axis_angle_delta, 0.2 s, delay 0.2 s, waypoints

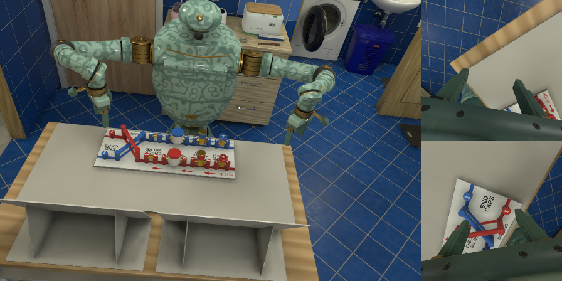R 421 -338 173, 0 0 -100, -82 -58 0, 79. L 422 416 173, 0 1 -100, 71 -71 -1, 79. Base. Camera 1419 24 1045, -73 5 -68, -3 99 11

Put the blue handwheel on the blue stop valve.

done
